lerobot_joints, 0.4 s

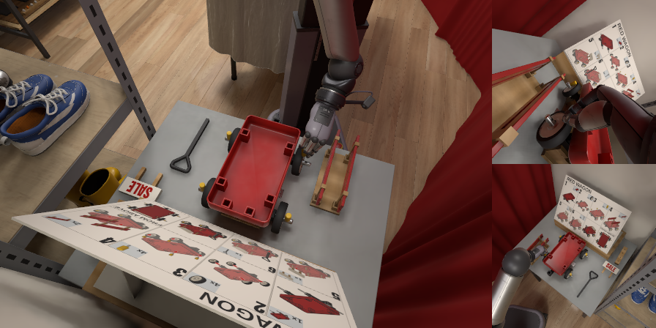R joints 124 18 17 117 44 59 -42, 508 -204 94, 14 -25 -96, 89 -40 23, 0, tips 13 33 104, 14 41 105, 5 37 56, -9 35 50. Torso joints 802. Base. Camera 861 -372 653, -51 3 -86, 7 100 0
{"j1.pos": 124.3, "j2.pos": 18.5, "j3.pos": 16.5, "j4.pos": 116.9, "j5.pos": 44.2, "j6.pos": 58.5, "j7.pos": -42.2, "grip.pos": 0, "thumb_x.pos": 12.8, "thumb_y.pos": 32.7, "thumb_z.pos": 104.4, "index_x.pos": 14.3, "index_y.pos": 41.3, "index_z.pos": 105.0, "middle_x.pos": 5.2, "middle_y.pos": 37.1, "middle_z.pos": 56.4, "ring_x.pos": -8.7, "ring_y.pos": 34.9, "ring_z.pos": 50.3, "t1.pos": 801.5, "forward.pos": 0.0, "left.pos": 0.0, "turn_left.pos": 0.0}

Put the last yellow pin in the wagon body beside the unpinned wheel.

{"j1.pos": 124.3, "j2.pos": 18.5, "j3.pos": 16.5, "j4.pos": 116.9, "j5.pos": 44.1, "j6.pos": 58.5, "j7.pos": -42.2, "grip.pos": 7, "thumb_x.pos": 12.8, "thumb_y.pos": 25.1, "thumb_z.pos": 104.3, "index_x.pos": 13.3, "index_y.pos": 53.2, "index_z.pos": 105.5, "middle_x.pos": 5.2, "middle_y.pos": 36.6, "middle_z.pos": 62.1, "ring_x.pos": -8.7, "ring_y.pos": 33.8, "ring_z.pos": 54.8, "t1.pos": 801.5, "forward.pos": 0.1, "left.pos": -0.1, "turn_left.pos": 0.0}
